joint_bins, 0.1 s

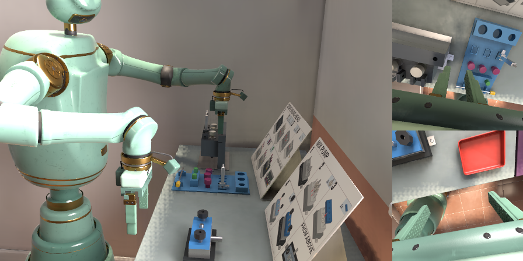R joints 37 85 -41 116 112 -101 60, 367 -436 955, 0 0 -100, 0 -100 0, 110. L joints 73 40 -65 85 114 -121 82, 537 263 966, 0 0 -100, 1 -100 0, 28. Torso joints 351. Base. Camera 562 -1246 1404, -8 96 -28, 100 9 2

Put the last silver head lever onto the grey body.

128 128 128 128 128 128 128 255 128 117 125 123 123 131 132 65 128 128 128 128
